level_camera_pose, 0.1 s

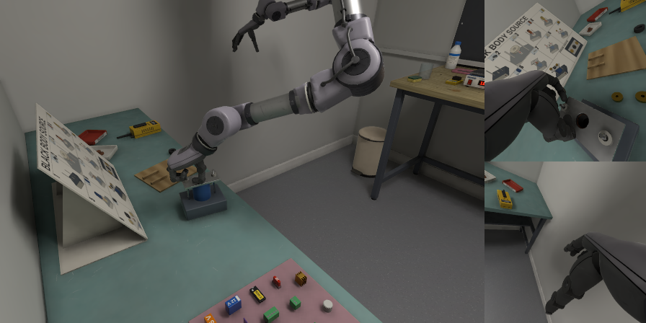R 12 270 1564, 0 100 0, -97 0 26, 96, tips 15 -12 123, 26 105 124, 5 106 125, -16 106 122, -40 102 103. L -165 465 677, -5 100 1, 99 5 -14, 16, tips 16 -24 108, 23 -65 110, 5 -44 73, -11 -40 65, -27 -38 59. Base. Camera 564, -1 51 86, 100 2 0
R503568641500600500403500526096t500500500i500500500m500500500r500500500l500500500 L459616419495600501599505486016t500500500i500500500m500500500r500500500l500500500 B500500500

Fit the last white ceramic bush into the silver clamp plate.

L459616419495600501599505486015t500499501m500500501r500500501
